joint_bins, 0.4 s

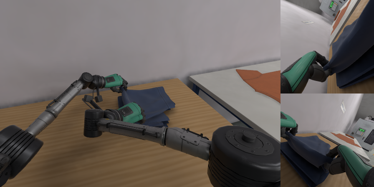R joints 86 -18 -95 64 20 -104 126, 556 163 88, 47 0 -88, 68 -64 36, 2, tips 14 43 122, 21 60 126, 4 60 125, -13 54 122, -28 56 109. L joints 64 35 -35 54 93 -46 -77, 751 285 89, 55 -6 -83, -49 78 -38, 4, tips 18 -41 122, 22 -60 126, 4 -59 125, -13 -54 122, -27 -54 109. Torso joints 210. Base. Head 14 24. Camera 164 22 478, 81 22 -55, 24 -97 -4

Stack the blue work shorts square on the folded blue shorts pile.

127 128 128 129 127 128 131 0 128 128 128 128 128 128 128 128 128 128 128 128 128 128 128 126 128 130 128 130 128 126 0 128 128 128 128 128 128 128 128 128 128 128 128 128 128 128 128 128 128 128 128 128
